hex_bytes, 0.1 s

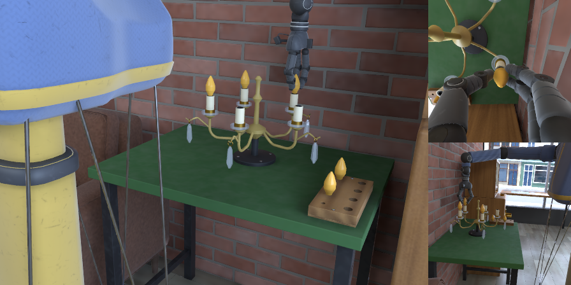R 284 265 1471, 0 100 0, 54 0 84, 22, tips 0 -22 177, 15 20 178, -15 23 178. Base. Camera 520, 1 32 95, 100 -2 0

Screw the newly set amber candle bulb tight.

8018018077FD7FF737D5D8007ED80380081D80280081D801800800800
